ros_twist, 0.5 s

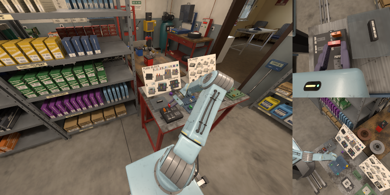R 459 -242 976, 1 82 -57, 100 -1 0, 28. Base. Camera 16 153 1582, 67 -27 -69, -38 -93 0

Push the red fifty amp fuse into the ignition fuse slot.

twist: {linear: {x: -0.001, y: 0.008, z: -0.017}, angular: {x: 0.07, y: 0.02, z: 0.08}}
gripper: {position: 0.000}
cmd_vel: {linear: {x: 0.000, y: 0.000}, angular: {z: 0.000}}
